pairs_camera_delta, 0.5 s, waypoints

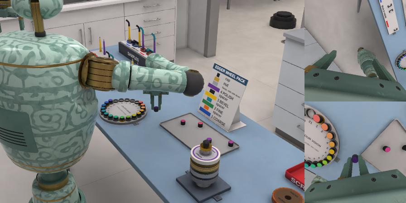R 17 23 1707, 0 88 48, 100 3 -7, 19. L -677 -338 1843, 0 88 47, 98 9 -17, 110. Base. Camera 911, 0 -88 -47

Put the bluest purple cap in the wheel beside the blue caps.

R: position x=-152 y=-63 z=+119 rotation rx=-0.1 ry=+18.7 rz=+10.2 grip=-19 | L: position x=+0 y=+0 z=+0 | base forward=+0 left=+0 turn_left=+0.0
